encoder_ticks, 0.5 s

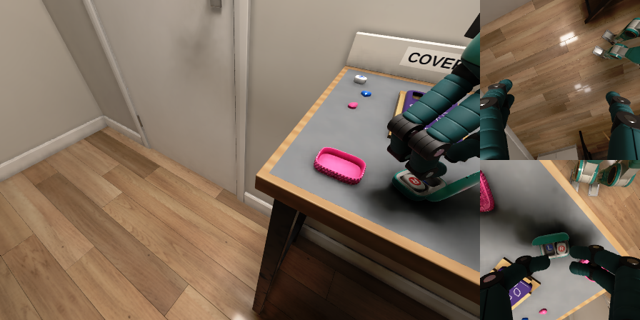R joints 62 71 -61 134 -101 86 158, 315 -217 45, 1 1 -100, -14 99 1, 23, tips 0 -21 129, 12 20 131, -12 19 131. L joints 75 77 -43 95 -85 109 -118, 456 358 237, 0 0 -100, -90 -43 0, 126, tips 0 75 145, 12 -74 147, -12 -74 147. Torso joints 484. Base. Head -6 45. Camera 189 -8 193, 71 -7 -70, -10 -99 0
2755,2859,1351,3575,900,3024,3840,23,0,-21,129,12,20,131,-12,19,131,2904,2919,1561,3124,1085,3285,705,126,0,75,145,12,-74,147,-12,-74,147,484,0,0,2048,1982,2557

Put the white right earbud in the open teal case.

2751,2855,1347,3572,891,3022,3841,21,0,-19,129,12,18,130,-12,17,130,2904,2919,1561,3124,1085,3285,704,126,0,75,145,12,-74,147,-12,-74,147,484,0,0,2048,1983,2556
